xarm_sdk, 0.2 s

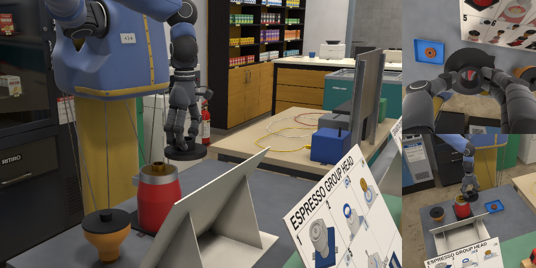R 762 -291 254, 1 0 -100, 27 -96 0, 46, tips 0 -35 176, 15 34 178, -15 34 178. Base. Camera 1568 -1038 588, -68 68 -28, 71 71 0
arm.set_servo_cartesian([761.9, -291.3, 253.8, -179.9, -0.4, 15.9])
arm.set_gripper_position(258)
arm.move_thumb(0.0, -34.7, 175.7)
arm.move_index(15.2, 33.9, 177.9)
arm.move_middle(-15.2, 34.2, 177.7)
base.move(0.0, 0.0, 0.0)

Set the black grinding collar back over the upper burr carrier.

arm.set_servo_cartesian([731.5, -338.2, 257.6, -179.8, 0.4, 22.2])
arm.set_gripper_position(177)
arm.move_thumb(0.0, 8.9, 155.2)
arm.move_index(15.2, -2.0, 164.1)
arm.move_middle(-15.2, -1.8, 164.8)
